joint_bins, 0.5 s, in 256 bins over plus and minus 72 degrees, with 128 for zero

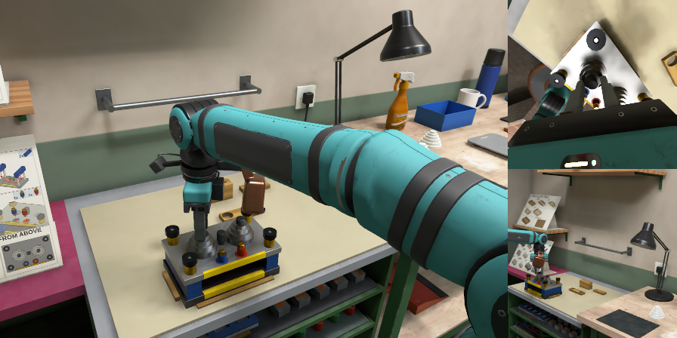R joints 13 -15 115 0 81 127, 485 -98 137, 0 0 -100, 64 -77 0, 29. Camera 8 333 601, 56 -69 -45, -77 -64 4

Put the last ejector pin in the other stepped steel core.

128 128 116 128 140 128 190
